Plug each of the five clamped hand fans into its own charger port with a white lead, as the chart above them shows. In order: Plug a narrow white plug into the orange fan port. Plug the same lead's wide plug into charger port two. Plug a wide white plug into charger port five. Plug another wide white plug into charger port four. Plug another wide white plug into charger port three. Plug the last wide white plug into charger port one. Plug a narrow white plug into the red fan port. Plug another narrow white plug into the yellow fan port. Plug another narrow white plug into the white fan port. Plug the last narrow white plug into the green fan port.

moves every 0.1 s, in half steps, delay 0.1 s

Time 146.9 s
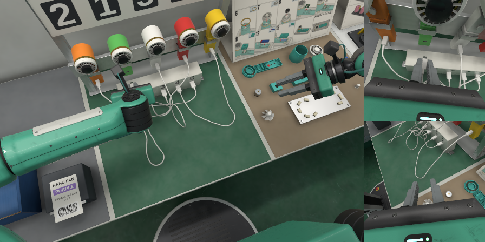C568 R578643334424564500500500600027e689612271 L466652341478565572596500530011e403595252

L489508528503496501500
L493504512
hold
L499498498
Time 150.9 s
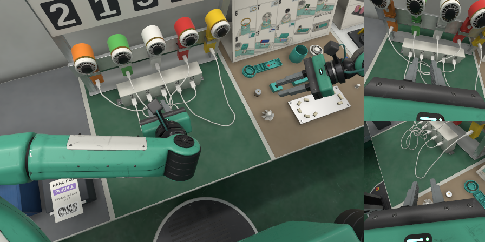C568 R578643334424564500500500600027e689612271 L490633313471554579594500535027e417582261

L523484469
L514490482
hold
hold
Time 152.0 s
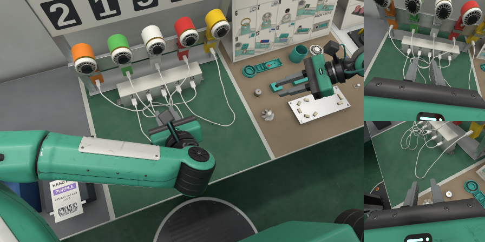C568 R578643334424564500500500600027e689612271 L494631309471554579594500535027e420580264

done
